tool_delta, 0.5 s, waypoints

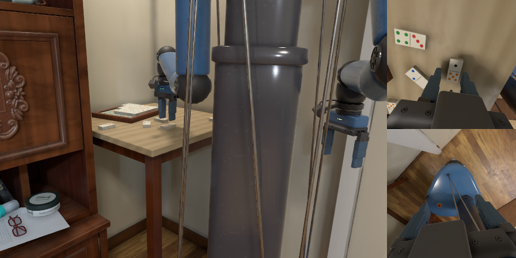R 415 280 771, 0 100 0, 36 0 -93, 94. L -96 252 1106, -1 100 1, 76 1 -65, 41. Base. Camera 1078, 1 26 96, 100 -2 0

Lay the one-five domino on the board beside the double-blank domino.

R500499500 L498507513499500500500 B500500500
